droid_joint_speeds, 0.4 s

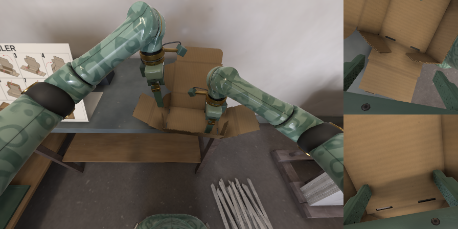R joints 68 30 -61 99 109 -130 23, 510 -152 15, 0 0 -100, 99 -15 0, 100. L joints 86 13 -59 84 128 -141 30, 540 39 148, -2 -11 -99, -100 -1 2, 110. Torso joints 239. Base. Head 0 52. Camera 184 0 466, 62 0 -78, 0 -100 0

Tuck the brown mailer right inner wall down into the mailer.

[0.00, 0.00, 0.00, 0.00, 0.00, 0.00, 0.00, 0.09, -0.05, -0.15, -0.18, -0.16, -0.19, -0.01, -0.37, 0.00, 0.001, 0.000, 0.000, 0.000, 0.00, 0.00]
